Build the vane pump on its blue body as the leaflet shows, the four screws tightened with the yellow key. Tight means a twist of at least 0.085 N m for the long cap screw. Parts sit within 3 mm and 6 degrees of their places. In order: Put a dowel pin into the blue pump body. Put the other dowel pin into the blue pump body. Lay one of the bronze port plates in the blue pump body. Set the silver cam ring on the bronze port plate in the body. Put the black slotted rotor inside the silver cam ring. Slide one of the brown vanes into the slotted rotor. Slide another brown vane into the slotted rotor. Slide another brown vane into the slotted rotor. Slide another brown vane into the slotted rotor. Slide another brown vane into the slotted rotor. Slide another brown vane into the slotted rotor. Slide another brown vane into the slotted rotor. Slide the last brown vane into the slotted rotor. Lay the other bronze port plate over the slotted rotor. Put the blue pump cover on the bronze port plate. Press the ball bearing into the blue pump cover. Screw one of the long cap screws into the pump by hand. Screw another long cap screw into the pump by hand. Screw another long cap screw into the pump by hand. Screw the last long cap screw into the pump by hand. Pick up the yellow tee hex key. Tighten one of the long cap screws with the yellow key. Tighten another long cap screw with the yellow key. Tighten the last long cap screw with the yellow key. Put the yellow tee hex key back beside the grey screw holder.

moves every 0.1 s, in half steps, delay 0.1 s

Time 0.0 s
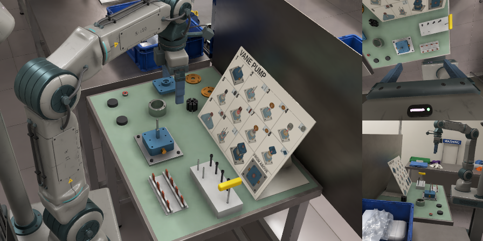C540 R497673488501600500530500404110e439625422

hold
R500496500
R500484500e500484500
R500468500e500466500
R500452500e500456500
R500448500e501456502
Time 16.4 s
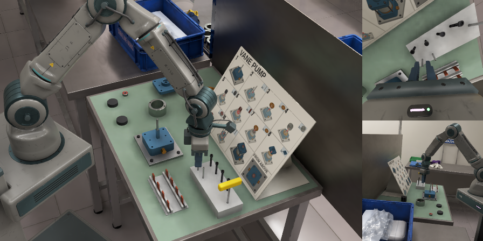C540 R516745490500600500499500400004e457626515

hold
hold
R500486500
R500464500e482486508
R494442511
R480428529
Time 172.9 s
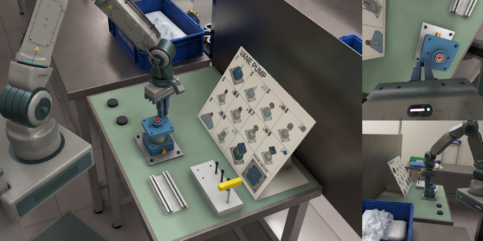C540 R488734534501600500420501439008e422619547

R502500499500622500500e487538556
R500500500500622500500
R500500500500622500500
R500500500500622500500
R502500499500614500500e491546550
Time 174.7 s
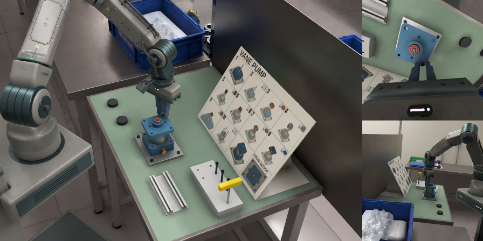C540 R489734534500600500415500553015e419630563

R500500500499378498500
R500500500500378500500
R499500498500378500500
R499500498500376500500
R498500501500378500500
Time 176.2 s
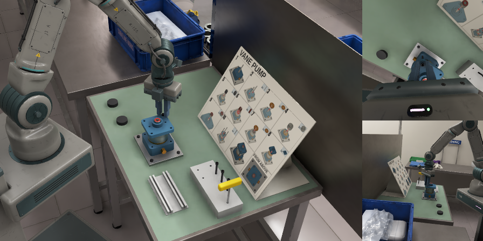C540 R489734535501600500597499478015e429611525

R499500498500378500500
R499500498500378500500
R500500500500378500500
R500500500500378500500
R500500500500378500500e508498479
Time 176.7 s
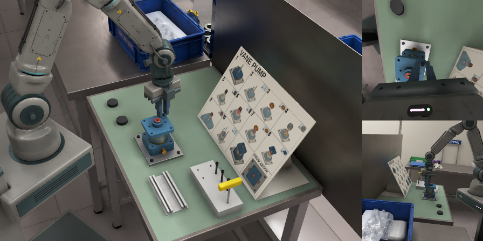C540 R489734534501600500563500578015e431610518

R500500500501378502500
R500500500501386502500
R500500500500426500500
hold
hold
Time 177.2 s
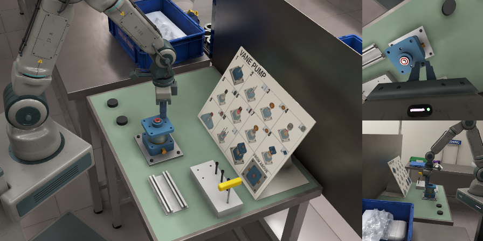C540 R489734534501600500490500600015e433610514

hold
hold
hold
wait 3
R499502498500548500492
R499502498500598500500
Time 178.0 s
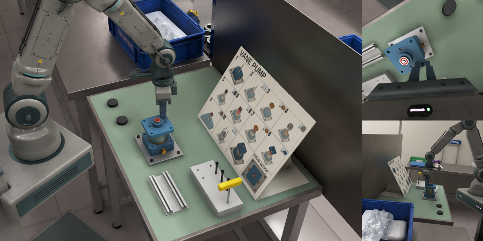C540 R489734535501600500494500600015e433610514

R500500500500622500500
R500500500500624500500e490502531
R500500500500622500497
R500500500500622500504
R500500500500622500500
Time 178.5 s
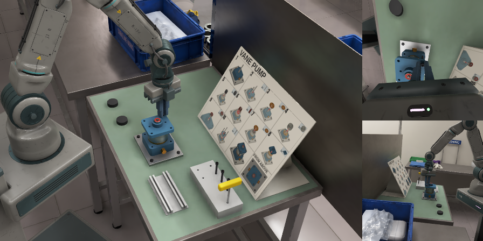C540 R489734535501600500591499541009e430611521

R499500498500622500500
R499500498500622500500e489506535
R499500498498622501500
R500500500498622501500
R500500500500622500500
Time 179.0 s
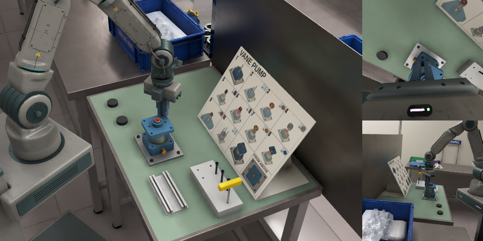C540 R489734534501600500584499445009e428612528

R500500500500622500500
R500500500500622500500
R500500500500624500500e488516542
R500500500500624500500
R500500500500622500500
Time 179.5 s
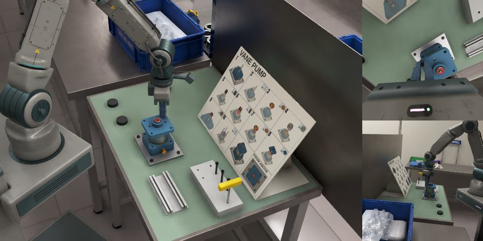C540 R489734534501600500475500403009e425615539

R500500500500622500500e487522550
R500500500500622500500
R500500500500622500500
R500500500500622500500e487532554
R500500500500622500500
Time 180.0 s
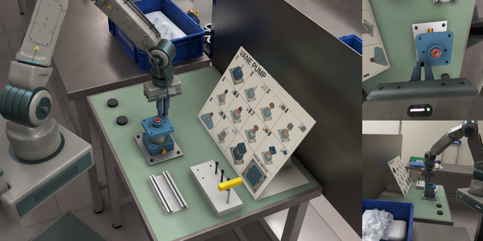C540 R488735534500600500405500469009e422620550

R500500500500622500500
R500500500500622500500e489544555
R500500500500622500500
R500500500500614500500
R500502500500572500500
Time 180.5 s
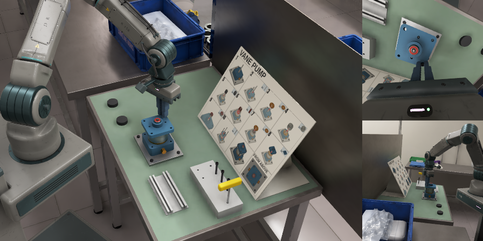C540 R488734534501600500430500572008e419631564

R500502500500528500506
hold
hold
hold
hold
R500502500500448500510
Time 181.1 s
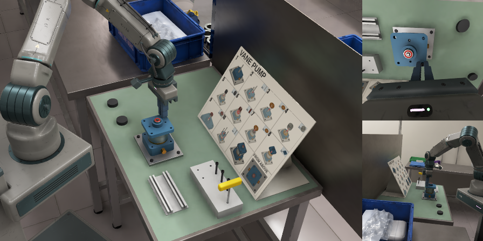C540 R488734534501600500448500586008e418634567

R500502500500398500507e508466464
R501500497500378500500
R500498500500378500500
R500498500500378500500
R499500498499378498500
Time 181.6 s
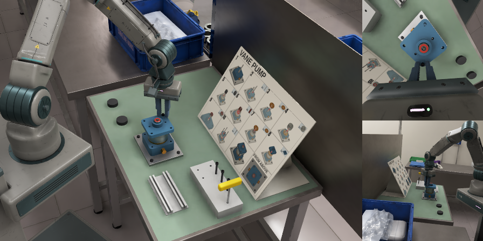C540 R489735534500600500400500500015e421624555

R500500500499378498500
R498500501500378500500e512472453
R500500500500378500500
R500500500500378500500
R500498500500378500500
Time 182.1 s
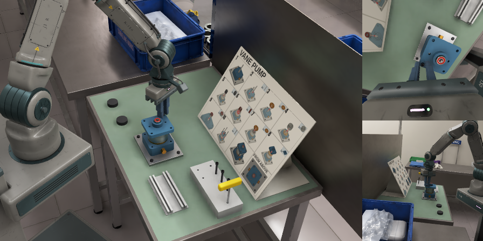C540 R489735534501600500457500410015e424616542

R500498500500378500500
R500500500500378500500
R499500498500378500500
R499500498500378500500e509492470
R500500500500378500500
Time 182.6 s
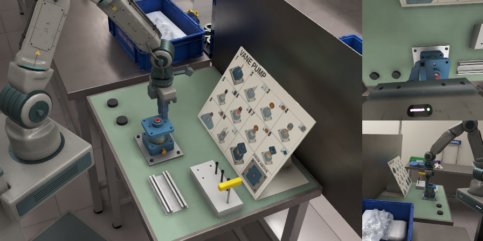C540 R488735534500600500553500415015e427613532

R501500502500378500500
R500500500500378500500
R499500498500378500500
R500500500500378500500
R500500500500378500500
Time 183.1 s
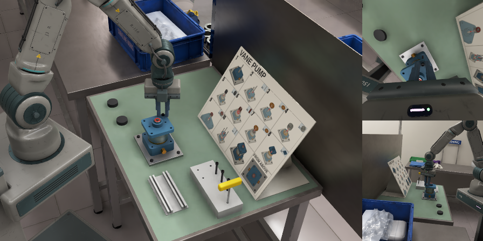C540 R488735534500600500599500511015e430611524

R500500500500378500500
R500500500502378499500
R500500500502378499500e507498477
R500500500500378500500
R500500500500384500500
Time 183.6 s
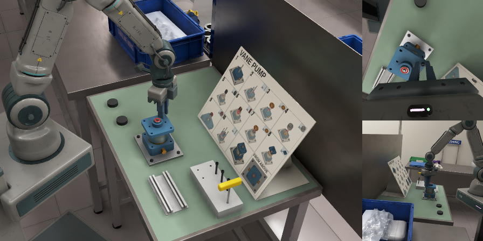C540 R489735534501600500534500594015e432610517

R500500500500426500500
hold
R498500501500496500500
hold
hold
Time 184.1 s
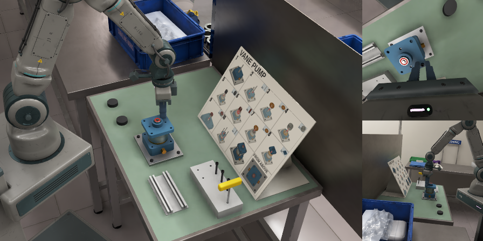C540 R489735534501600500490500599015e433610514

R500500500500550500493
R500500500500600500500
R500500500500622500500
R500500500500624500497
R500500500500624500500e488504532
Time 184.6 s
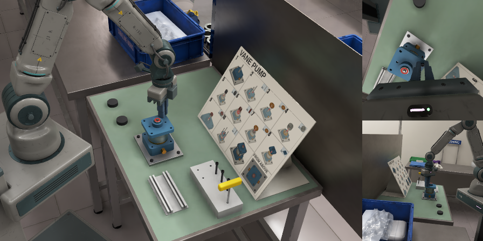C540 R489735535501600500564499577009e432610518

R500500500500622500500
R499500498500622500500
R499500498500622500500
R499500498498622501500
R499500498499622503500
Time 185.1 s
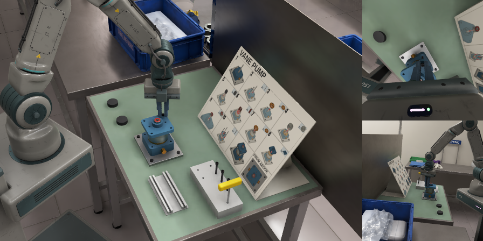C540 R489735534501600500597499475009e429611525

R499500498500622500500e490508537
R499500498500622500500
R499500498500622500500
R499500498501622502500
R500500500500624500500e487516545
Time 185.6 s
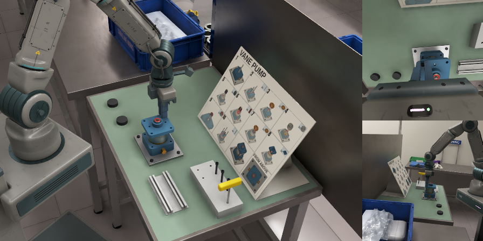C540 R489735534501600500531500405009e427613533

R500500500498624501500
R500500500498622501500
R500500500500622500500
R500500500500622500500e486524552
R500500500500622500500
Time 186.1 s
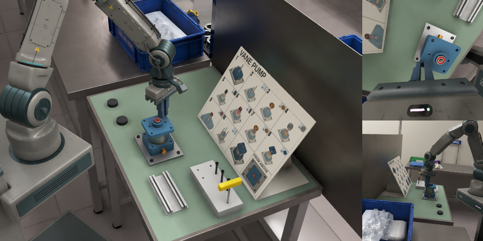C540 R489735534501600500427500431009e423617544

R500500500500622500500
R500500500500622500500e487536554
R500500500500622500500
R500500500500622500500
R500500500500622500500e490546552
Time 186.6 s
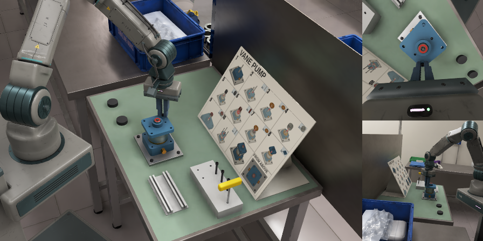C540 R488735534500600500406500535009e420626558

R500500500500614500500
R500500500500572500500
R500500500500528500500
hold
hold
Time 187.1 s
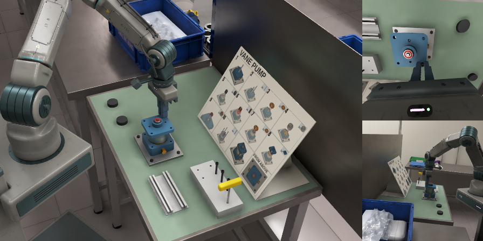C540 R488735534501600500448500586009e418634567

R500500500500498500507
hold
hold
hold
R500496500
R500478500
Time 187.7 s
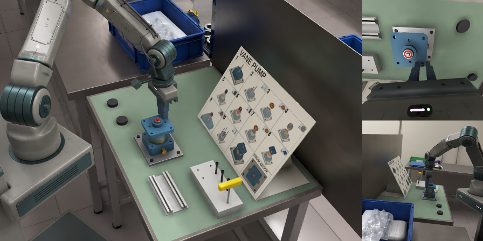C540 R488735534501600500447500585016e418634567

R502454499
R503428497500498500500e473478488
R509416490500490500506
R529438466500458500500
R552468435500422500500
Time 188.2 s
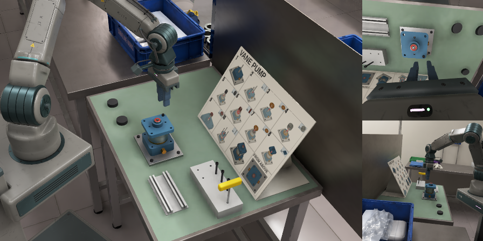C540 R491718531501600500437501577022e415627561

R569490419500402500500
R569496419500396500500
R568498422500394500500
R568500422499394498500e574498435
R567506420499396498500
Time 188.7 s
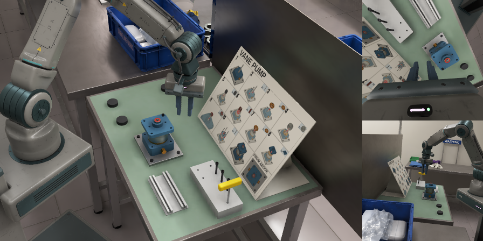C540 R509717510500600500400500495022e436622542

R566510423500396500500
R566520423500394500500
R564532426499394498500
R553550437501396497500
R543564448502402499500
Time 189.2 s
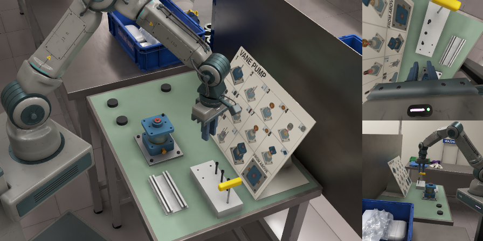C540 R525722492500600500439500421022e451625527

R529564466500418500500e547532464
R516554482499438498500
R505540496499460498500
R501526497500478500500
R499516498500490500500
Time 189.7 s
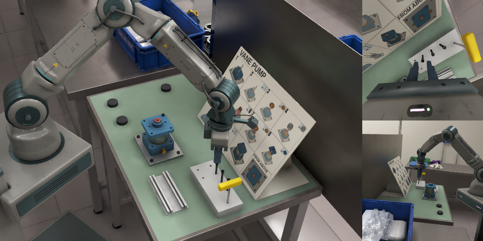C540 R530737486500600500493500400022e462632518

R500510500
R498506501
R500502500
hold
hold
R500512500
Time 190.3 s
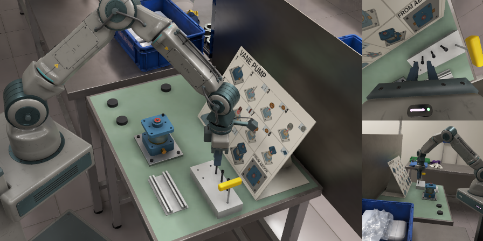C540 R530738486500600500496500400022e463633517

R500524500499500498500
R500520500
hold
hold
R500498500500500500478
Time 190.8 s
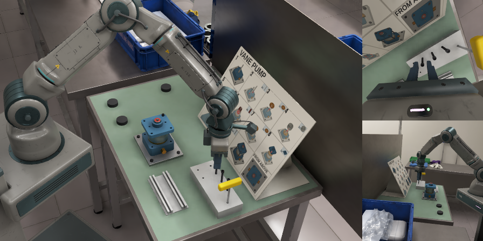C540 R530742486501600500496500400022e464634517

hold
hold
hold
R500496500
R500478500
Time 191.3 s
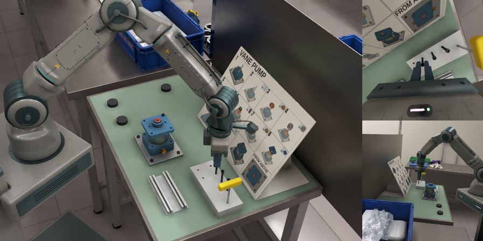C540 R530742486501600500496500400009e464634517

R500454500500494500500
R500430500500474500500
R498416501500448500500
R493412503500422500500
R487416506500404500500
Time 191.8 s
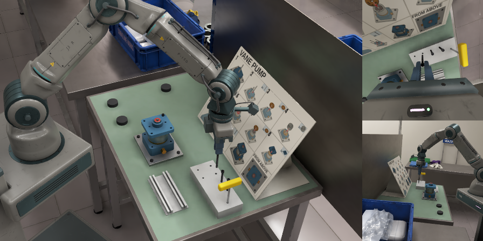C540 R530726486501600500522500402009e458627515

R472428515501396502500e447456480
R454440525501394502500
R437458535500394500500
R429474538500394500500
R426490539500394500500
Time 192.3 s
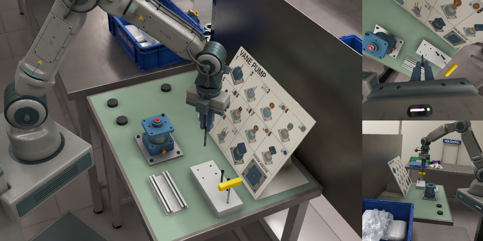C540 R517710493501600500596499471009e439613508

R426498541500394500500
R424498540501394502500
R424498540501394502500
R426500539500394500500
R426500539500396500500
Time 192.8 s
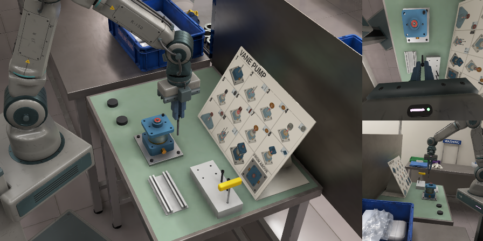C540 R497709504500600500578500563009e422605504

R429500538500402500500
R437502535501410502500
R451506528501430502500
R465508520501452502500
R477508512500472500500
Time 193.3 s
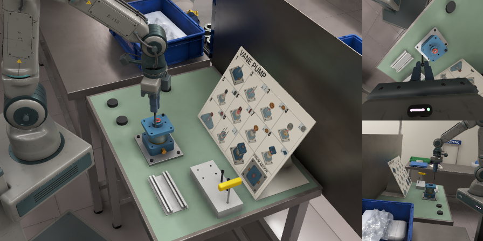C540 R482710512500600500517500599009e410602502

R485508506500486500500
R493508503500494500500
R499508503
hold
R500502500
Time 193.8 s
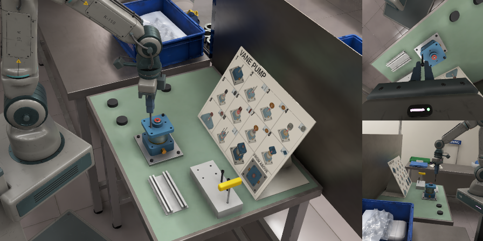C540 R480712513500600500510500599009e410602502

hold
hold
R501512497502500499500
R501522497
R501526497502500499500
R500522500
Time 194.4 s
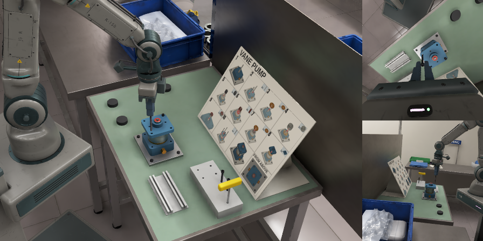C540 R480716512500600501510499599009e412602503

R500518500
R500514500
hold
hold
hold
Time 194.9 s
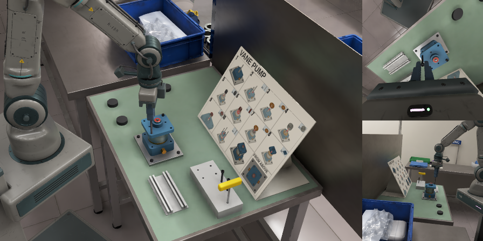C540 R480719512501600501510499599009e414603503

R500520500
R500542500
R500556500
R500554500
R500542500
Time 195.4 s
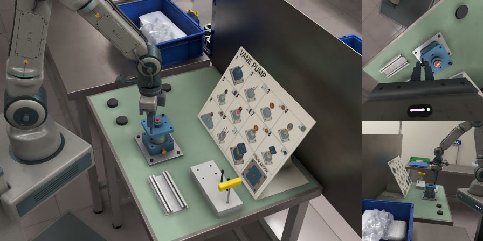C540 R480729512501600501510499599009e422605505

R500528500
R500518500
R500514500
R500508500
hold
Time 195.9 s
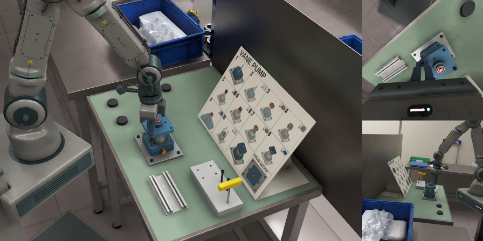C540 R480734513501600501510499599009e426606506

hold
R499502498500550500500
R499502498500600500500
R499502498501622502500
R499502498501624502500
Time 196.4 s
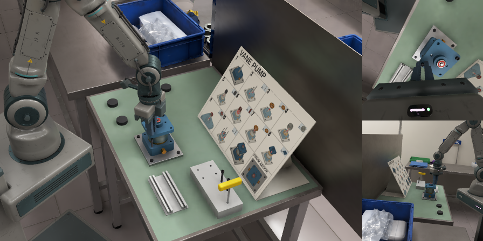C540 R480734513501600501562498579009e425606508

R499502498501624502500
R499502498499624503500
R500502500499624503500
R500502500501624502500
R500502500501624502500e500504530
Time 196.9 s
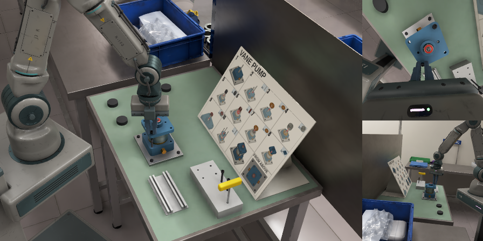C540 R480734512501600501599499490009e425607512

R500502500501624502500
R500502500501624502500
R501502497501624502500
R501502497501624502500
R501502497501624502500
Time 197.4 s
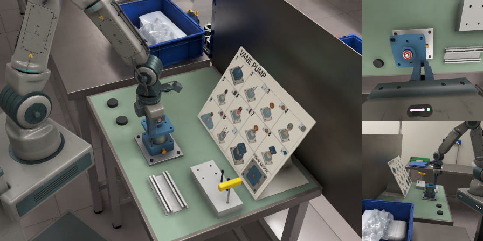C540 R480734512501600501524501403009e424608520

R502502499501624502500e500512544
R502502499501626502500
R502502499501626502500
R502502499501624502500
R502502499501624502500e498522555
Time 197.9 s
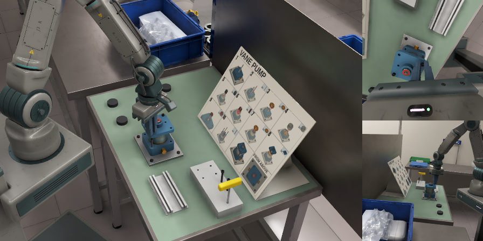C540 R480734512501600501430501429009e423610529

R501502497500624500500
R501502497498624501500
R502502499499624503500
R502502499501624502500
R502502499501624502500e503546571
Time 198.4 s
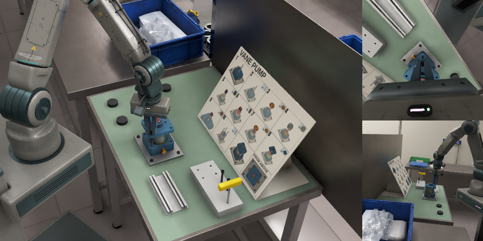C540 R480734512501600501405500532009e423617544

R502502499501624502500
R502500499501616502500
R502500499500576500500
hold
hold
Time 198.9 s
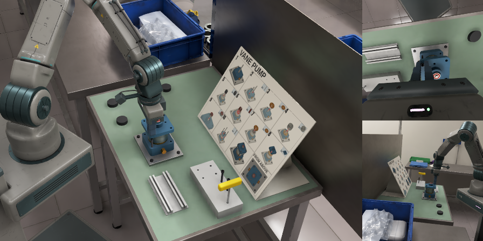C540 R480734512501600501465499594009e423627558

hold
R502500499499452498510
R502500499499402498507
R502500499499378498500
R500500500497376499500
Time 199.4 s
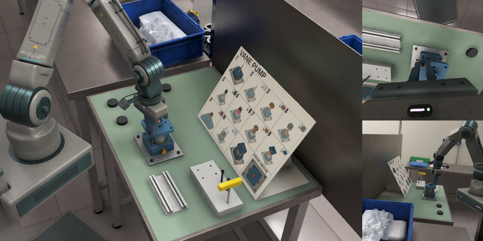C540 R480734512501600501420500560016e423621550

R498500501499378498500e499464444
R500500500499378498500
R500500500499378498500
R500498500500378500500
R499498498500378500500
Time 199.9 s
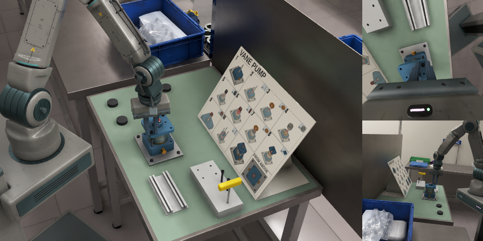C540 R480734512501600501411501454016e423612534

R500500500499378498500
R500500500499378498500
R500500500499378498500
R500500500500378500500
R499500498498378501500
